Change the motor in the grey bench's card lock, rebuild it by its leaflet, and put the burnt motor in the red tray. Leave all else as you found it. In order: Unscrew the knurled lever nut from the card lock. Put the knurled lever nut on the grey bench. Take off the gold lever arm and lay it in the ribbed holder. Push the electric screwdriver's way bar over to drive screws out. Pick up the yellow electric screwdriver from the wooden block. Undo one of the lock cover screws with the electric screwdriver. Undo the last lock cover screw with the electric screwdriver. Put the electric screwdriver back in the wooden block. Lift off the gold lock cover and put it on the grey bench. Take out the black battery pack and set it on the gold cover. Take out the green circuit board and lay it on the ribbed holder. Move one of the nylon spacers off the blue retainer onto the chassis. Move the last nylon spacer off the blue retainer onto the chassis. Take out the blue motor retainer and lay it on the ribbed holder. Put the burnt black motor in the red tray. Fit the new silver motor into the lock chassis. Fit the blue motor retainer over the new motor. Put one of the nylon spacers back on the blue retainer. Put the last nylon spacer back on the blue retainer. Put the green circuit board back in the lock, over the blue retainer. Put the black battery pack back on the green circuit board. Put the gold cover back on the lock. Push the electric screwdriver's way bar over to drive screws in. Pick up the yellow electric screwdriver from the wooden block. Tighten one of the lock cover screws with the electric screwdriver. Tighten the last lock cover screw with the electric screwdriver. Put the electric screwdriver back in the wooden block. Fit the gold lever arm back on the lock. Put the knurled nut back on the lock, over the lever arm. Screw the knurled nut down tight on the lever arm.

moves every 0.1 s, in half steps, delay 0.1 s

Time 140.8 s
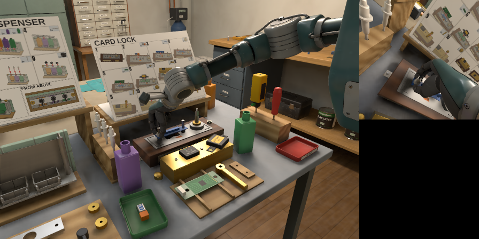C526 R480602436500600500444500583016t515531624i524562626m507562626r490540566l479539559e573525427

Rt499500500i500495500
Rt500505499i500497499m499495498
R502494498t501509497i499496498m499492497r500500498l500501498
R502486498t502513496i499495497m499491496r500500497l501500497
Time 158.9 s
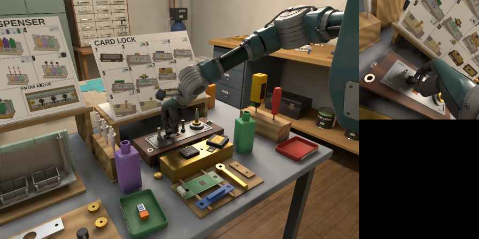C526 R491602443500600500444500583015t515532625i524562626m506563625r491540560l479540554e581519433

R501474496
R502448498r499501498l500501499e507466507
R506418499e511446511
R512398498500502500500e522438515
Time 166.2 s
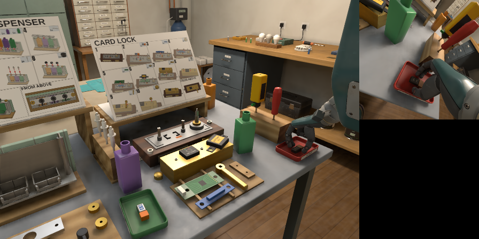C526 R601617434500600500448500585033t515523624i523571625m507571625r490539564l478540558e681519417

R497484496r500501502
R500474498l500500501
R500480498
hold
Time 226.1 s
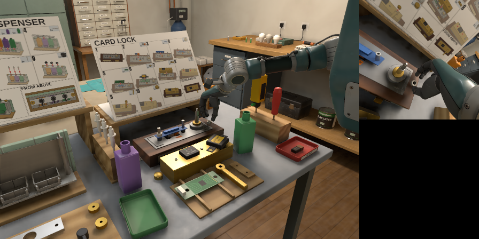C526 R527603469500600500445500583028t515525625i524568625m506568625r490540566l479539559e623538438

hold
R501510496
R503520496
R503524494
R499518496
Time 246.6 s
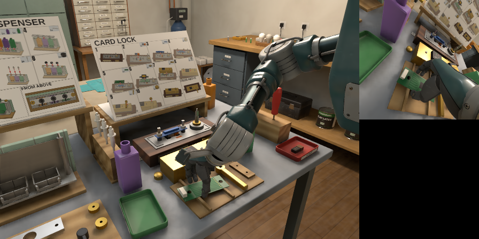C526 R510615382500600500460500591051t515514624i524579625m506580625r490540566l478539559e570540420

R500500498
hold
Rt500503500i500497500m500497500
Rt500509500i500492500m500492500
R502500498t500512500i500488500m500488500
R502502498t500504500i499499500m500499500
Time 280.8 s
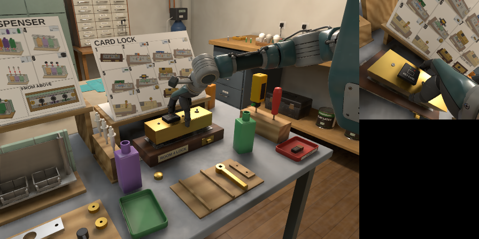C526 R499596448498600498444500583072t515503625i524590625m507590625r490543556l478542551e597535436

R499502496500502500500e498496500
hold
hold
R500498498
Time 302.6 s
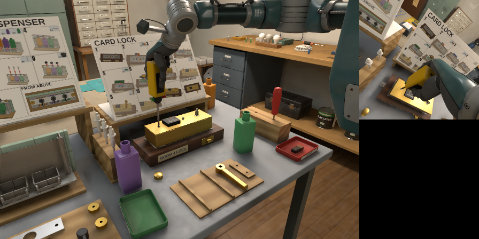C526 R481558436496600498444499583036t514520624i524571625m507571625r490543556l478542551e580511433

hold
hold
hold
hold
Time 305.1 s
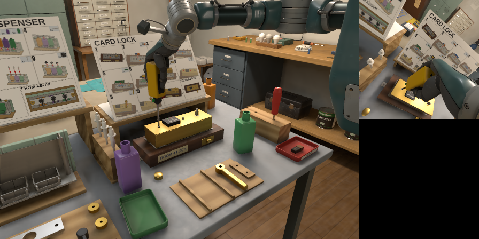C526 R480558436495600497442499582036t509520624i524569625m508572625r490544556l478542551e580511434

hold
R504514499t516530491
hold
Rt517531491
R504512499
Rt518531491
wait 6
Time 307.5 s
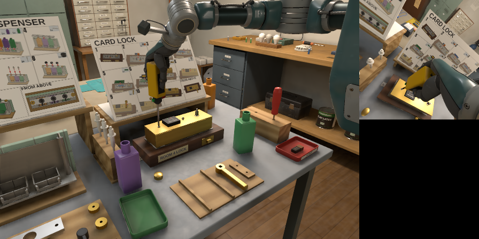C526 R481558436495600497442499582036t511520624i523569625m507572625r490544556l478542551e580511434

hold
hold
hold
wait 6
R502506500502490498500
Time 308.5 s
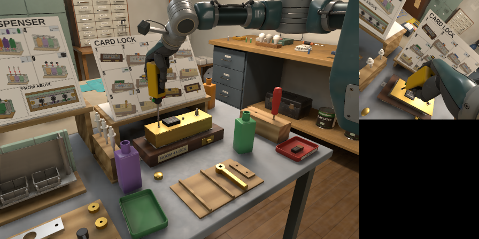C526 R481558436495600497442499582036t512520624i523569625m507572625r490544556l478542551e580511434

R502498500502478498500
R502496500500482500500
R502494500
R502492498
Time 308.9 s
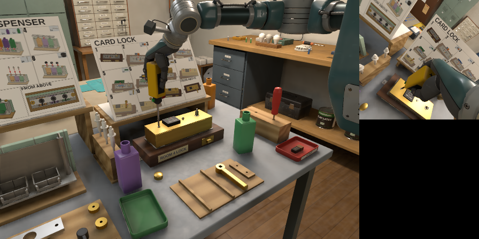C526 R481558436496600497432500573036t516519624i523570625m506571625r490543556l478542551e583512435

R502490498
R502486498
R500482498
R500476498
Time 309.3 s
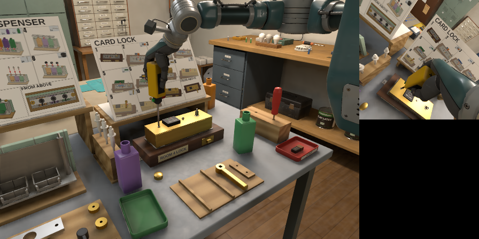C526 R481558436496600497432500573036t516519624i523570625m506571625r490543556l478542551e583511435

R499472496
R501472496t501530492i499486497m500485495
hold
hold
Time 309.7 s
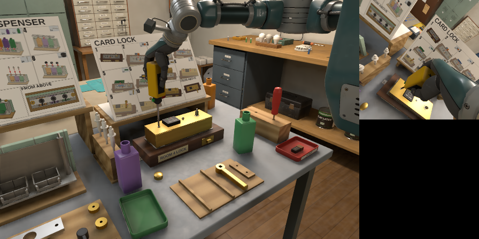C526 R481557436496600497432500574036t515520624i523571625m506571626r490543556l478542551e583511435

hold
R518504512500504498500
R536496526500508498500
R560486541498512500500e553492523
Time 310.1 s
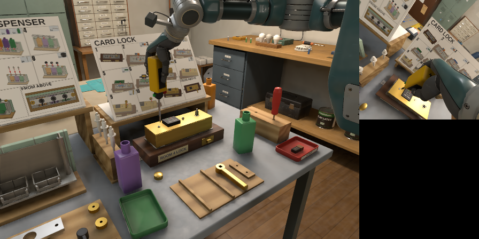C526 R483554438496600498434499575036t515520624i523571625m507571626r490543556l478542551e584510435

R575482547498514500500e568490525
R577488548498514502500e570492523
R568498544498512500500
R544512529500508500500
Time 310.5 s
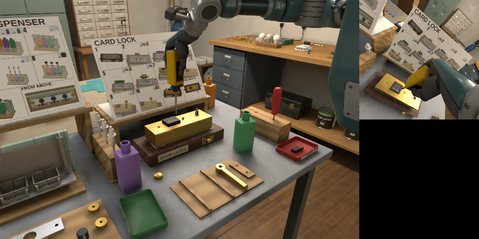C526 R497551448494600497442499581036t515520624i523571625m507571626r490543556l478542551e597508440

R522518511500506500500
R506518499
hold
hold
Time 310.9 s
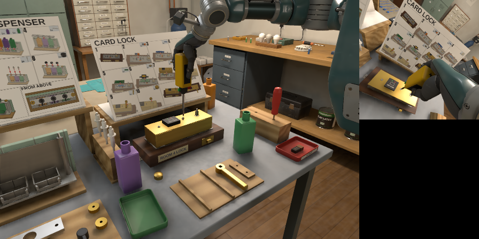C526 R502555451494600497445499583036t515520624i523571625m507571626r490543556l478542551e603510442

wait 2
R497498496
R496500497
R497502496t504530491
R500502498
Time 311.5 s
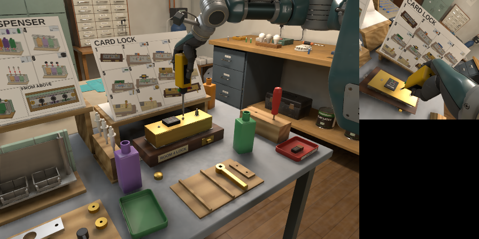C526 R502555451494600497445499583036t515520624i523571625m507571626r490543556l478542551e602510442

R500502498
R500502498
R499502496
hold
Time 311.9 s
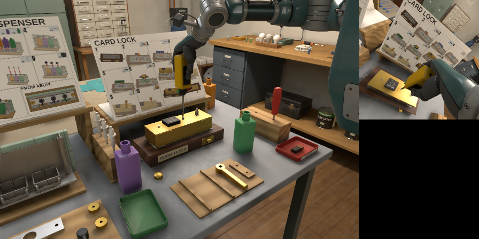C526 R502556451494600497445499583036t516520624i523571625m507571626r490543556l478542551e602511442

hold
hold
R499500496
R499506496
R499510496
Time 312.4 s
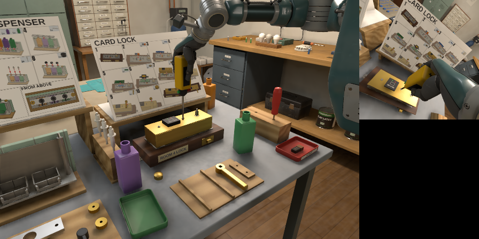C526 R502557451494600497445499583036t516520624i523571625m507571626r490543556l478542551e602511442

R499514496
hold
hold
R500514498
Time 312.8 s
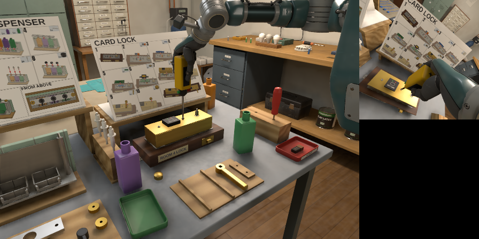C526 R502557451493600497445499583036t516520624i523571625m507571625r490543556l478542551e602512442

hold
hold
hold
hold
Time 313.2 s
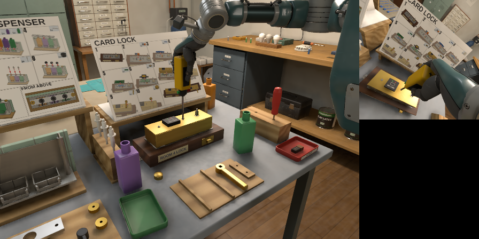C526 R502557451494600497445499583036t516520624i523571625m507571625r490543556l478542551e602512442

Rt502529491m499486495
hold
hold
hold
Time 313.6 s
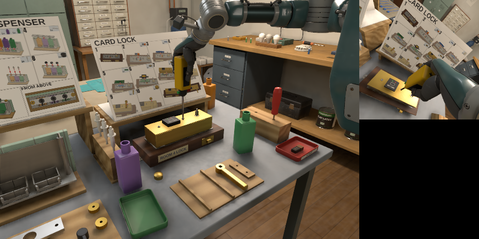C526 R502557451494600497445499583036t515520624i523571625m506571625r490543556l478542551e602512442

R499512496
hold
hold
R501512496
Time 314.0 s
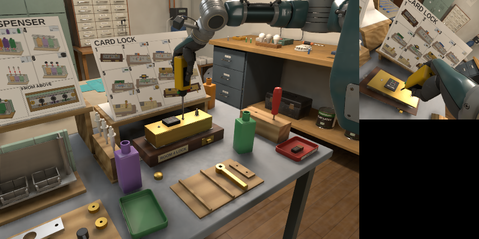C526 R501557451494600497445499583036t515520624i523571625m506571625r490543556l478542551e602512442

hold
hold
hold
R499514496
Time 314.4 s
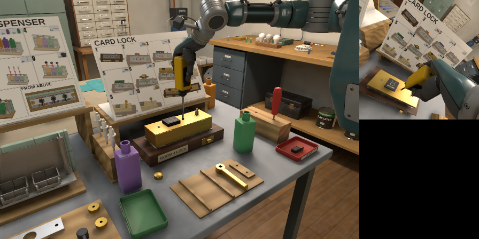C526 R501557451494600497445499583036t515520624i523571625m506571625r490543556l478542551e602512442

hold
R501512494
hold
R501512496
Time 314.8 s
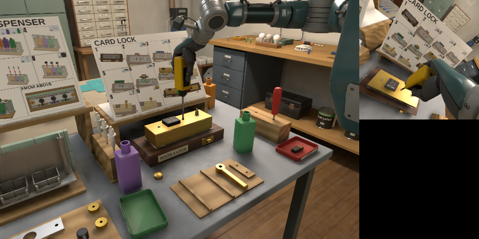C526 R501557451494600497445499583036t515520624i523571625m506571625r490543556l478542551e602512442

hold
hold
hold
R499512496
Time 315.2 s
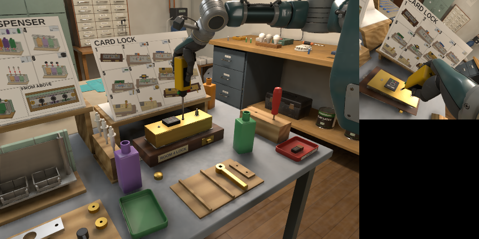C526 R501558451494600497445499583036t515520624i523571625m506571625r490543556l478542551e602512442

hold
hold
R501512496t505529492
hold
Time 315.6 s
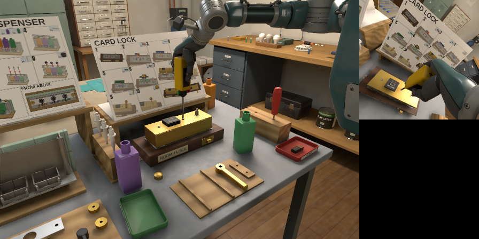C526 R501558451494600497445499583036t515520624i523571625m506571625r490543556l478542551e602512442

hold
hold
R499512496
hold
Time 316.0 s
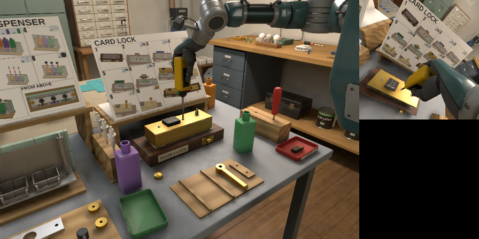C526 R501558451494600497445499583036t516520624i523571625m506571625r490543556l478542551e602512442

hold
R501512494
hold
R501512496
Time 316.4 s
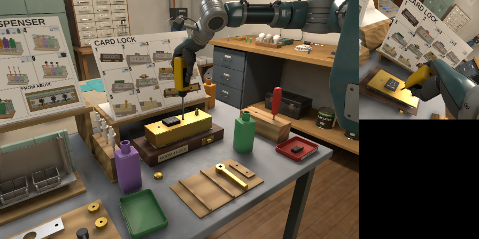C526 R501558451494600497445499583036t516520624i523571625m506571625r490543556l478542551e602512442

hold
hold
R499512496
hold
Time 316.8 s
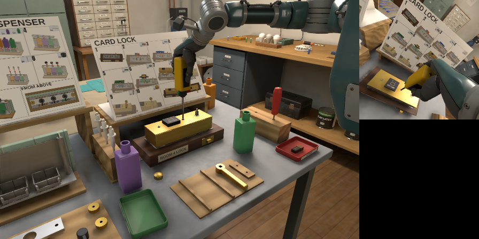C526 R501558451494600497445499583036t516520624i523571625m506571625r490543556l478542551e602512442

hold
R501512496
hold
Rt511530492i498488497m498484495
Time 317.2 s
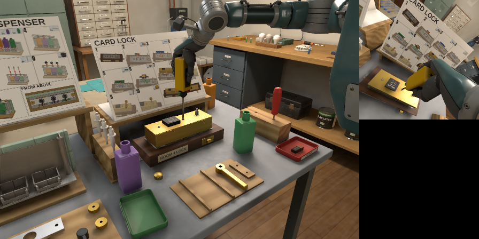C526 R501558451493600497444499583036t509519624i524568625m508572625r490544556l478542551e602512442

hold
R502514498t514531492i498489497
hold
Rt516531492
R502512498
hold
Rt517531491
hold
Rt518532491
hold
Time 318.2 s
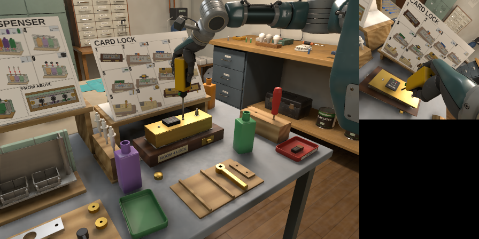C526 R501558451493600497443499582036t510519624i524568625m508572625r490544556l478542551e603513442

Rt519532491
hold
hold
hold
R502514498
hold
R502512498
hold
Ri497488496m497483494
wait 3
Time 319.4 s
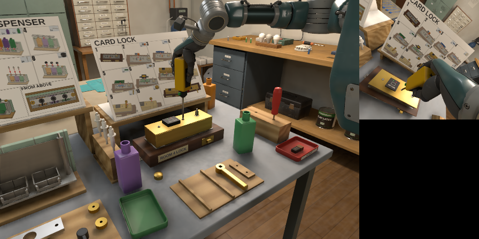C526 R501558451493600497442499582036t511519624i523568625m507572625r490544556l478542551e602513442

hold
hold
hold
R502514498
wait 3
R504512499
hold
hold
R504506499500492498500
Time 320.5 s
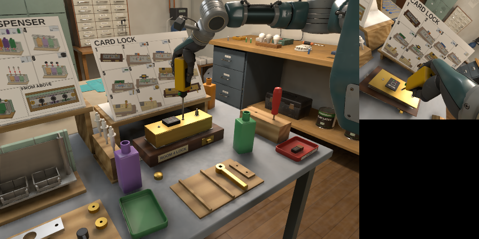C526 R501558451493600497442499582036t511519624i523569625m506572625r490543556l478542551e603513442

R504498499502478498500
R504496499502482498500
R502494498t516532490i498486496m499485495
R502492498500502500500
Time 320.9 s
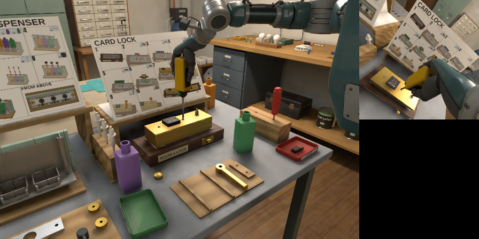C526 R502558451495600496433499574036t515519624i523570625m506571625r490543556l478542551e605513442

R499490496
R500486498
R499482496
R499476496
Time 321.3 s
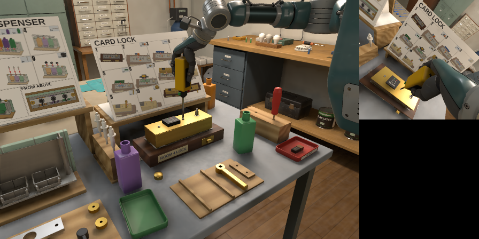C526 R502558451495600496432500573036t516519624i522570625m506572626r490543556l478542551e605513442

R500472498
R500472498t501530491i500486497m500484494
hold
hold
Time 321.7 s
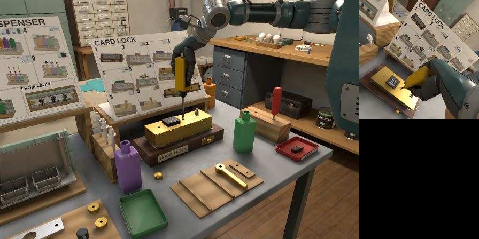C526 R502557451495600496432500573036t516520625i523570625m506572626r490543556l478542551e606512442

hold
R512492502
R530474510500504498500
R561466522e557482507
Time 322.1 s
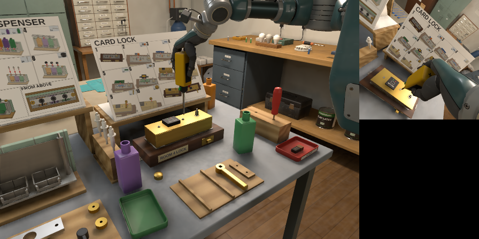C526 R503553451494600496433499574036t515520624i524570625m507572626r490543556l478542551e606510442

R587476529500504500500e584486507
R601488535498504500500
R602494537498504500500
R602500537500504500500
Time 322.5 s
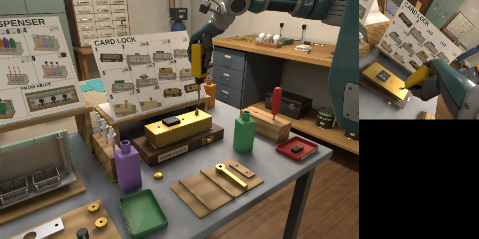C526 R519548458494600497435499576036t515520624i524570625m507572626r490543556l478542551e622508444

R600504537500506500500
R601508535e596502481
R602506537498506500500
R602508537
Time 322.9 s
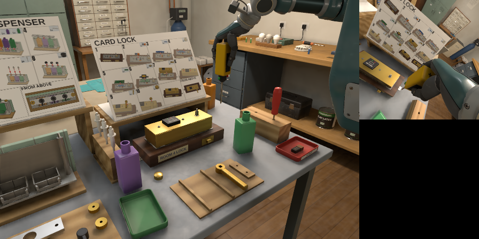C526 R540549466493600496438499579036t515520624i524570625m507572626r490543556l478542551e642510441

R602512537500504500500
R600516537500504500500
R597520536500506500500
R587530533t504530491i498486496
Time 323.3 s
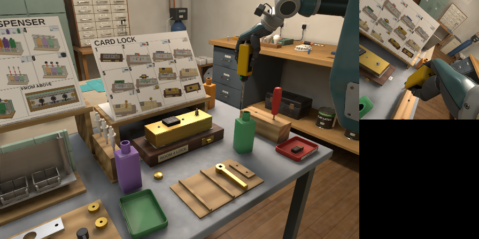C526 R561552475493600496441499580036t515520624i524570625m507572626r490543556l478542551e660511434

R574540527500504500500
R545542516
R519536504
R502520498
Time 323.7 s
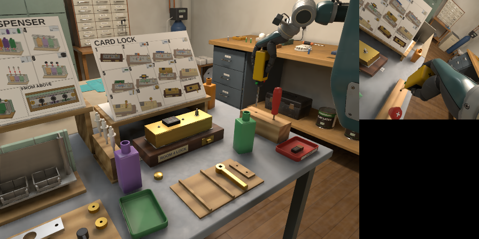C526 R577560481492600496443499582036t516520625i523570625m506571626r490543556l478542551e670513427

hold
hold
hold
Rt501530491m499486495
hold
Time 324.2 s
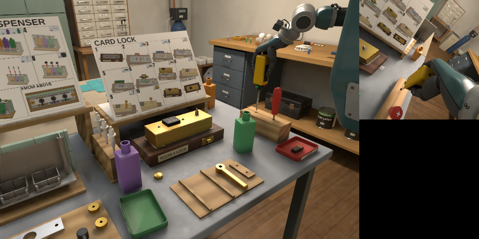C526 R577563481493600496443499582036t516520625i523571625m506571626r490543556l478542551e671514427

R497496496
hold
hold
R499496496
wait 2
R497502496e502494500
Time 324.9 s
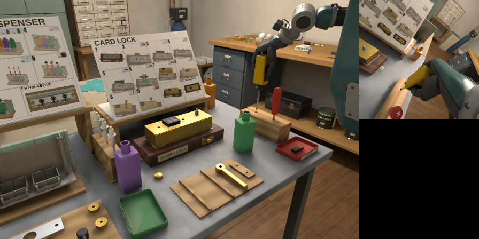C526 R577563481493600496443499582036t516520624i523571625m506571626r490543556l478542551e671514427

R497508496
R498512498
R500514498
R499518496
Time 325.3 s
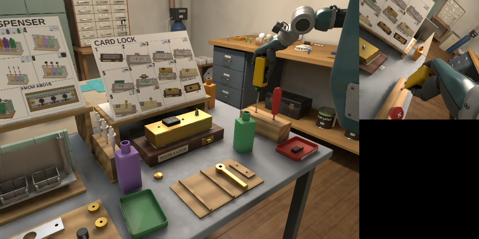C526 R577565481493600496443499582036t516520624i523571625m506571626r490543556l478542551e671514427

R499522496
R499532496
R499540496
R499544496
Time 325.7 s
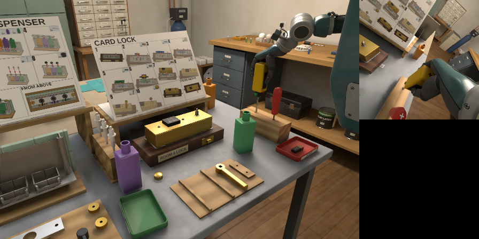C526 R577571481493600496443499582036t516520624i523571625m506571626r490543556l478542551e670515427

R499542496
R499532496500500500500
R497520496
R497508496
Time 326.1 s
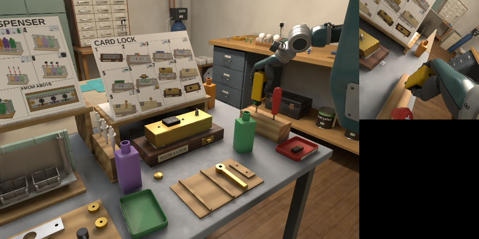C526 R577580481493600496443499582036t516520624i523571625m506571626r490543556l478542551e670518427

hold
hold
R500498498t500523494i500489497m500489496
Rt500508499i500496499m500496499
Rt500499500i500501500m500501500
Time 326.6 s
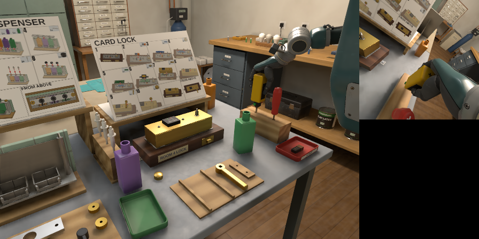C526 R577581481493600496443499582036t515520624i523571625m506572626r490543556l478542551e669519427

R499496496t501499500i499501500
Rt501499500i500502500m500502500
Rt500499500i500502500m500502500
Rt500495500i500506500m500505500r500499501l500499501
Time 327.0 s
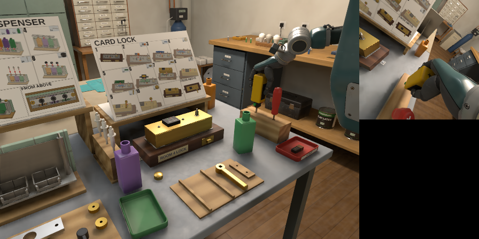C526 R577581481493600496443499582041t516517625i523573625m506574626r490543556l478542551e669519427

Rt500491499i500510500m500510499r500500503
Rt500493499r500499505l501498505
Rt500497500r500497505l500499504
Ri501502500m500501500r500498506l501499506
